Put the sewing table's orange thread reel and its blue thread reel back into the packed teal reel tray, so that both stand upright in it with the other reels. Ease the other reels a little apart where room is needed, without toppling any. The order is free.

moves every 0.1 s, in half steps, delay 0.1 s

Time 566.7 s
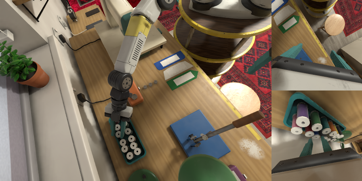C566 R462652260483571431597500476033e516572381 L603606304500600500595500468110e648503375

R514436529
R525428541500500500539
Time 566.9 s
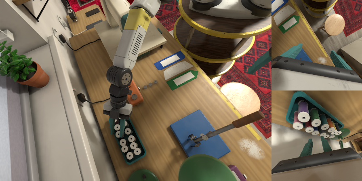C566 R462647262483571431597500476033e515569382 L603606304500600500595500468110e648503375

R536426556
R549434565500498500540
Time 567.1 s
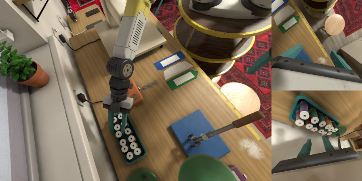C566 R466637269483570431597500476065e515552390 L603606304500600500595500468110e648503375

R552442566500498500534
R548448561502500499527
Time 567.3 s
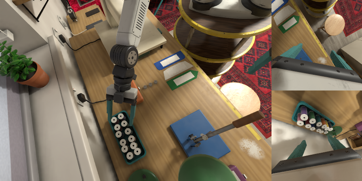C566 R470632274483570431597500476094e516546393 L604606304500600500595500468110e648503375

R538462546
R526474530
